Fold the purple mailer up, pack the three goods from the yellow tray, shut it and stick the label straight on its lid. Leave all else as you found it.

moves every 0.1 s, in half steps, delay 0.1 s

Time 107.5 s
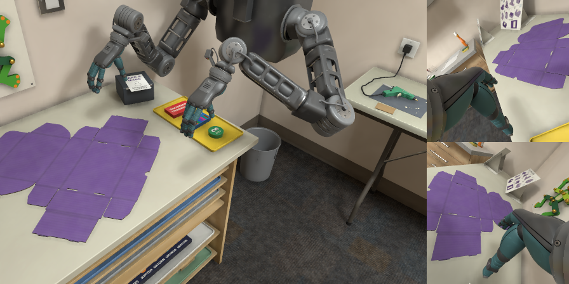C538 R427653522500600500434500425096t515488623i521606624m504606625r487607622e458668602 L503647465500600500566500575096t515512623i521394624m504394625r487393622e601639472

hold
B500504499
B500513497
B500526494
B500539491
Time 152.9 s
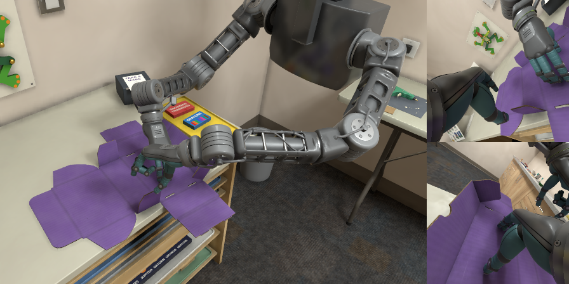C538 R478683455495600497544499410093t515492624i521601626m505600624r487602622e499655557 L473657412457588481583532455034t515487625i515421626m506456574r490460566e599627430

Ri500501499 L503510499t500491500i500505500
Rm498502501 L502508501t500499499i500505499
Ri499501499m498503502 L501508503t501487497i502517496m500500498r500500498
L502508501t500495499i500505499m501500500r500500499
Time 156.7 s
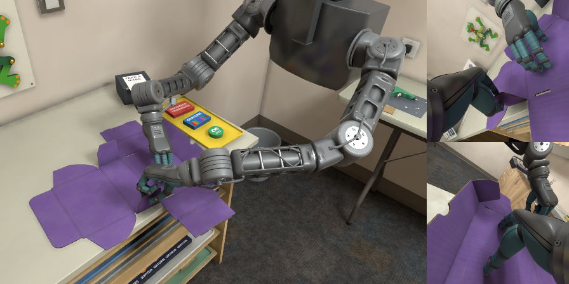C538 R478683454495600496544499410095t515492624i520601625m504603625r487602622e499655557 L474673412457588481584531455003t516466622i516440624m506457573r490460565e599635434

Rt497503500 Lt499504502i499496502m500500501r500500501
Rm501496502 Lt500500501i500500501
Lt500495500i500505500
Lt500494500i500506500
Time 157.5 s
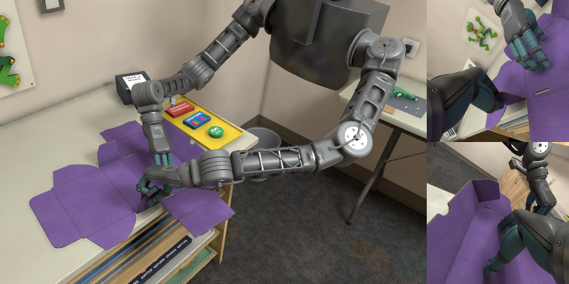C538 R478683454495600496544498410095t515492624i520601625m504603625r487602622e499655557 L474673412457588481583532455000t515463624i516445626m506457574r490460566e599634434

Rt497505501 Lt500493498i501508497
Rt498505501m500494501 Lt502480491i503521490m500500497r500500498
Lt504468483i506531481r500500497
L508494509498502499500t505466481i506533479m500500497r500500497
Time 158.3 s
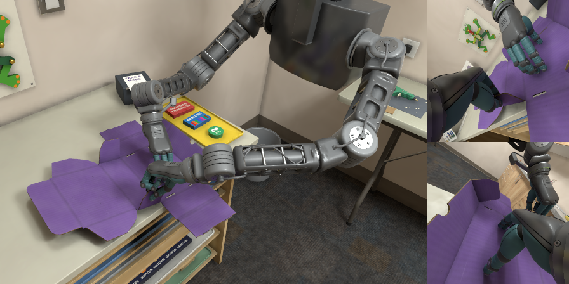C538 R478683454495600496544499410095t514492624i520601625m505603625r487602622e499655557 L477670415458588479583528451000t513459623i517448625m506457569r490460561e604632430

L534486533495504493500
Rm498492503 L535492536495504493500t508468483m500500497r500499497
Rm497492503 L535498536494502494500
Rt499506502 L536506534494502494500
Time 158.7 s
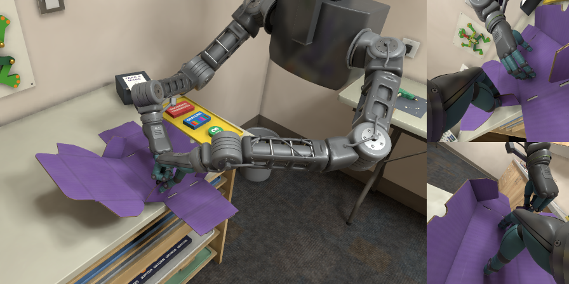C538 R478683454495600496545499411095t514492624i520601625m507603625r487602622e499655557 L483668420461589476583522448000t512458623i517448625m506456565r490458557e610631427

Rm496491502 L536512534495500493500t510469483m500499498r500499499
L534522533495500493500
L531530531497498494500
Rm495491502 L523530524e516502495
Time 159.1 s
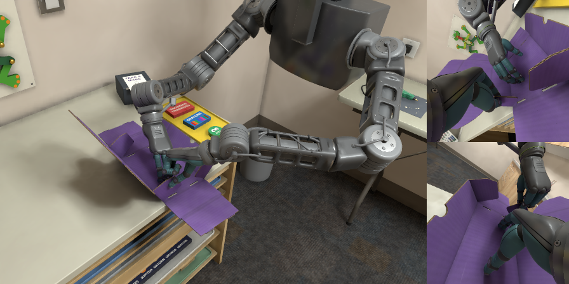C538 R478683454495600496545498411094t514493624i520601625m506602625r487602622e500655557 L489670425463588471583518447000t511458623i517448625m506456563r490457556e615632425

L515524513500500496500t512470483r500499500
Rt500506502m495491502
L504514505
Rt501506501 Lt513470484i507533480
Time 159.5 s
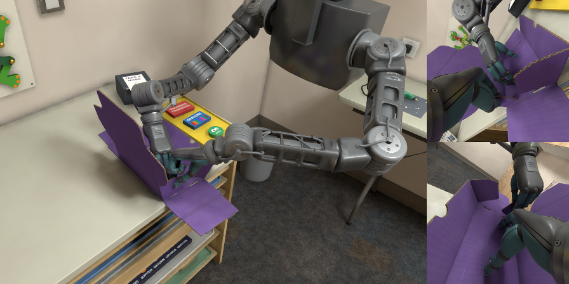C538 R479683454495600496545498411094t514493624i520601625m504601625r487602622e499655557 L490672427464589471584517448000t511458622i517448625m506455563r490457556e616631425

hold
Rt500505501
R500502509t500504501 L506518506
R499466511t500503500i501498500m500493501r500499500 L509524508t514469483
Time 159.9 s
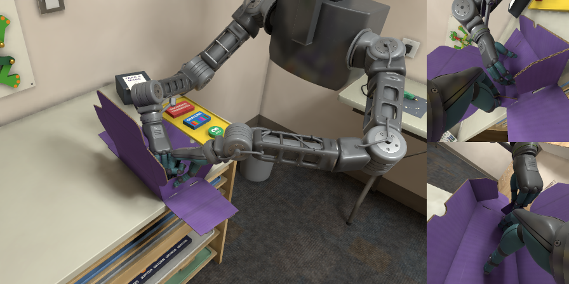C538 R478682454495600496545498411091t515494624i520601625m501599626r487602622e499655557 L490671427464589471584517448000t511458622i517448625m506455563r490457556e616631425

R494430515t500504501i500495501m502496500r500497500 L509524508
R484408521t500515502i500488502m503498499r500495500 L507522504
R470418533t500525502i500483502m502496499
R459432544500498500500t500494498i500499499m501500499r500496500
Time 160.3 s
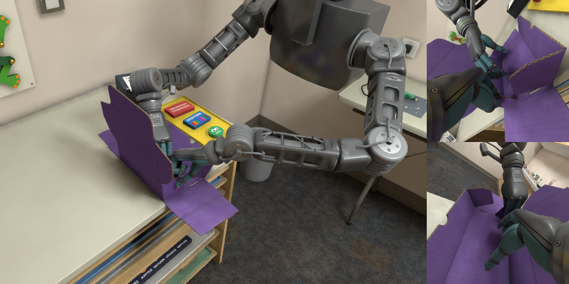C538 R476669458494600499544501410071t515507627i521592626m503593626r487598622e495650557 L491673428464589471583517448000t512458623i517448625m506455563r490457556e617632425

R449452554499492506500t500486497i500504499m500501500r500496500
R442476557497482514500t500487498i500505499m500501500r500496500 Lt515469483
R440496558495476520500t500498499i500499500m500497500r500496500
R441508556497472521500t500502500i500497500m500496500r500496500
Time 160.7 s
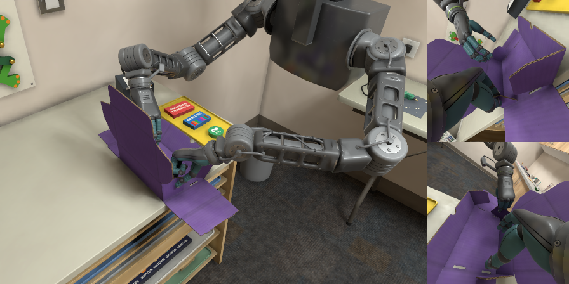C538 R464661468488599496551503414078t515500625i521592626m504593626r487593622e489647563 L491673428464589471583517448000t512458623i517448625m506455563r490457556e617632425

R452534544497480517500i500497500m500495500r500496500
R473564524500490509500t500504500i500497500m500496500r500496500
R494588506502498504500t500508500i500497500m500496500r500495500
R503594495t500508500i500497500m500496500r500496500
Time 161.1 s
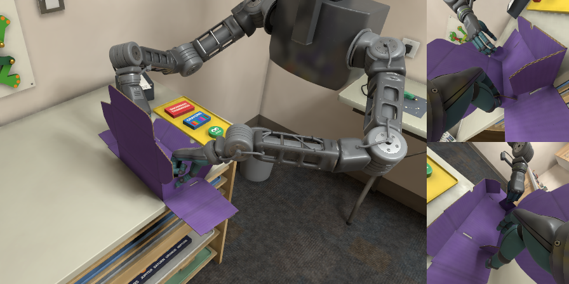C538 R456669475479598493561507421070t515503625i521588626m504587625r487588622e489650569 L491673429464589471583517448000t512458623i517448625m506455563r490457556e617632425

R503572495t500503500i500497500m500495500r500495500 Lt516469483
R499536502t500502500i500497500m500496500r500496500
Rt500502500i500496500m500496500r500496500
R499500502t500503500i500495500m500496500r500496500
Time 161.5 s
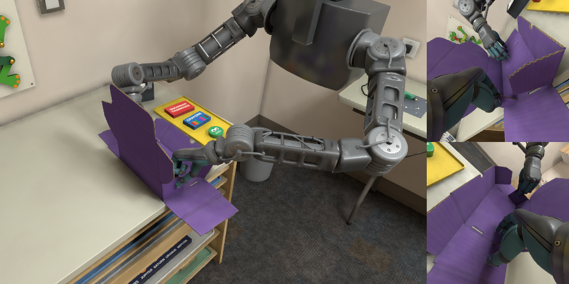C538 R456681475479597494560508421059t515509625i521585626m504582626r487582622e491652570 L491673428464589471583517448000t512458623i517448625m506455563r490457556e617632425

R504500498t500508500m500495500r500495500
R507500495502500501500t500504500i500496500m500495500r500495500
R506500494t500503500i500495500m500495500r500496500
R506500494503500502500t500504500i500495500m500496500r500496500
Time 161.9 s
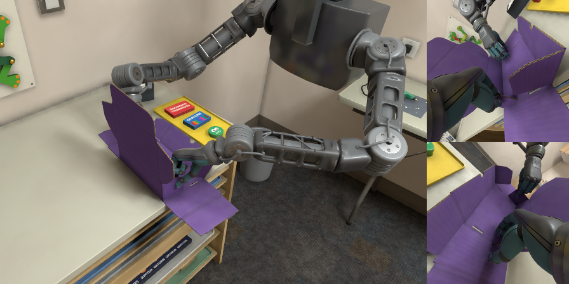C538 R457681474478597494560509421048t515515625i521579626m504576626r487576622e491652569 L491673429464589471583517448000t513458623i517448625m506455563r490457556e617632425

R505500496i500494500m500496500r500496500
R506500494502502501500t500505500i500494500m500496500r500496500 Lt517469483i508532481
R508502493508504507500t500506500i500494500m500496500r500496500
R509504492519504515500t500506500
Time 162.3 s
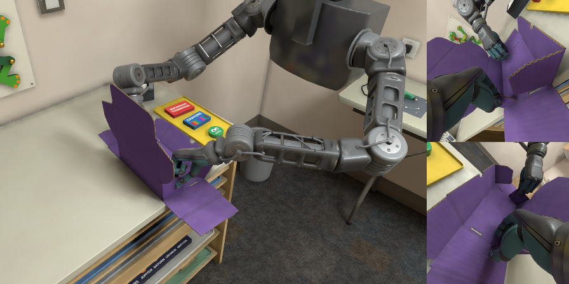C538 R457681473477597496559511420037t515519625i521572626m504571626r487572622e491652568 L491673429464589471583517448000t513458623i517448625m506455563r490457556e617632425

R508508493522504517500t500510498i500494499m500497499
R505516496518504513500t500503499i501498500m500498500r500499500
R502520501509504508500t500507498i500497499m500498499r500497500
R501520503t501515496i500493498m500496499r500495500
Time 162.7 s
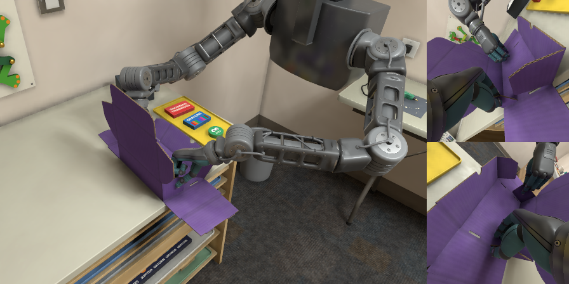C538 R459681471468594508556526421024t516527624i521564624m504567625r487569622e491650564 L491673428464589471583517447000t513458623i517448625m506455563r490457556e617632425

R500520504503502502500t502526490i500488496m500493497
R501518503t503529488i500486496m500491497r500495500
R503514502503500502500i500490497m500492498r500496500
R504514500i499489497r500496500
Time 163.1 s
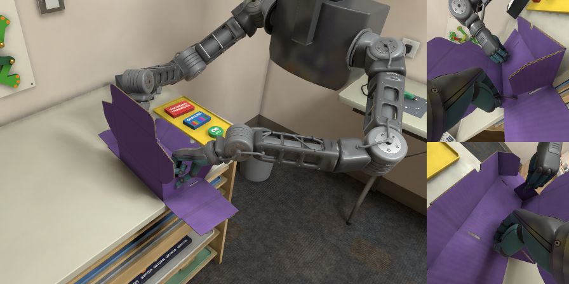C538 R459682471467594510554528421001t517542620i521556621m504560622r487564622e491650564 L491673429464589471583517447000t513458623i517448625m506455563r490457556e617632425

R505516498t502521490i499488496m500496499r500496500
R505518498t502523489i499487496m500496499r500496500
R506518497503500499500t503525488r500496500 L504514498
R506518497
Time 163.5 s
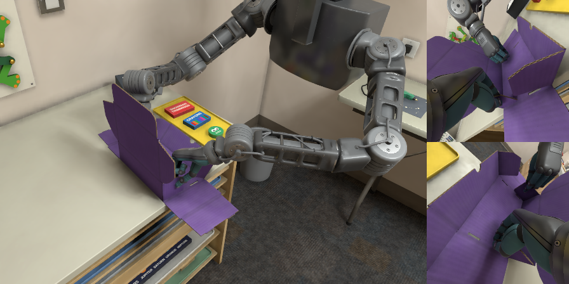C538 R459682470466593510554529421000t516540621i520553622m504553621r487558622e491650563 L491673429464589471583517447000t513458623i517448625m506455563r490457556e617632425

R505520496502500501500t503527486m500498500r500498500
hold
hold
Lt514470484i507531483
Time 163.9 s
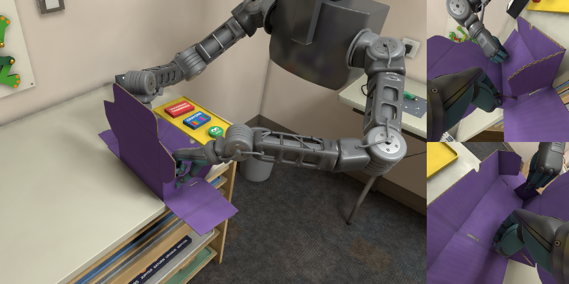C538 R460683470465593511554530421000t517539622i520552621m504552621r487556622e492650562 L491673429464589471583517447000t513458623i517448625m506455563r490457556e617632425

Lt509485494i503516493
Lt500501500i500499500
Lt500502500i500498500
Lt500504500i499496500
Lt501512500i498488499m500500502r500501503
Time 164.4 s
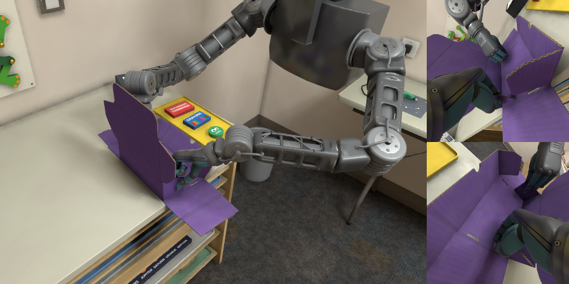C538 R460683470465593511554530421000t516539622i520552621m504552621r487556622e492650562 L491675429465589471584516448000t513461623i516445626m506455563r490457556e617632425

Lt502517501i498483499m500500504r500502506
Lt502511501i499488500m500503506r500503507
Li500496501m500501507r500502506
Lr500501504
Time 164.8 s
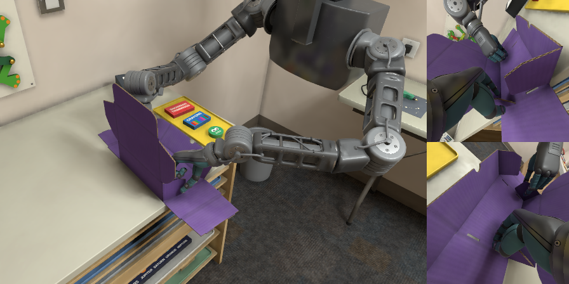C538 R460683470465593511554530421000t516539622i520552621m504552621r487556622e492650562 L491675429465589471584516448017t515476624i515430625m506458569r490460563e617632425

Li500501500m500499504
L517478498
L539442499m500500502r500500501
R505518498 L563434490509496496500t500502500i500498500
